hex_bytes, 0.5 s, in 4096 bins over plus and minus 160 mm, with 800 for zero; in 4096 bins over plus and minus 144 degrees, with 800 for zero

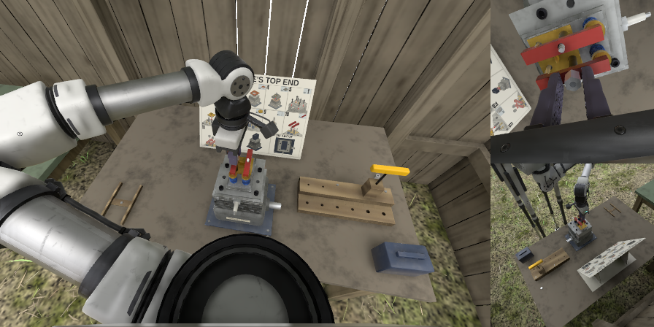R -26 434 339, 0 100 0, -25 0 -97, 22. Base. Head 0 54. Camera 695, 0 81 59, 100 0 0

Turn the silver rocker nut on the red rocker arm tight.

7FF7FB7FC800800855FF9800800800800800
